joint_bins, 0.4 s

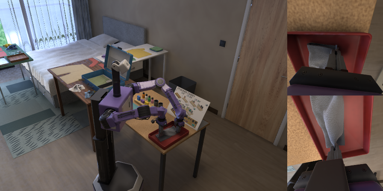R joints 114 -6 56 89 -43 -67 44, 415 90 913, 0 0 -100, 81 -59 0, 4. L joints 104 31 47 83 -51 -70 -72, 556 213 854, -3 3 -100, 73 -68 -4, 6. Torso joints 774. Base. Camera 714 -1452 2207, -25 82 -51, 96 29 1

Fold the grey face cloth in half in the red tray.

135 141 135 135 133 115 123 3 148 139 125 144 134 123 142 12 128 128 128 128
